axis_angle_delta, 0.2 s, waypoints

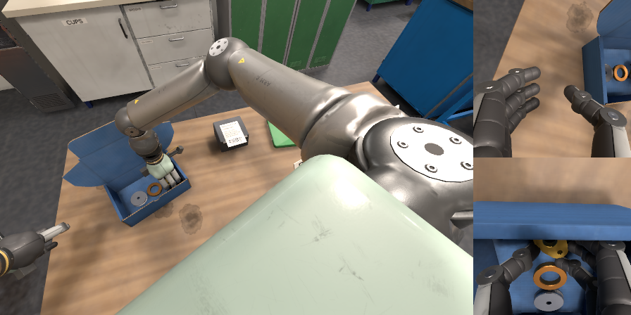R 538 -61 21, -3 0 -100, -99 -10 3, 34, tips 0 -25 144, 23 20 147, 0 27 146, -23 9 145. L 509 256 143, 48 -25 -84, -13 -97 21, 31, tips 0 25 145, 23 -23 147, 0 -24 147, -23 -24 146. Base. Head -39 57. Camera 109 -42 719, 42 -34 -84, -63 -78 0

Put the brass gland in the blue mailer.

right position: 0.0 0.0 0.0; rotation: 0.03 1.00 0.02 0.1; gripper: 3.5; thumb: 0.0 0.0 0.0; index: 0.0 0.0 0.0; middle: 0.0 0.0 0.0; ring: 0.0 0.2 0.1
left position: 0.0 0.0 0.0; gripper: 3.1; thumb: 0.0 0.0 -0.1; index: 0.0 0.0 0.0; middle: 0.0 0.0 0.0; ring: 0.0 -0.1 0.0
base: 0.0 0.0 0.0
head: 0.2 0.0
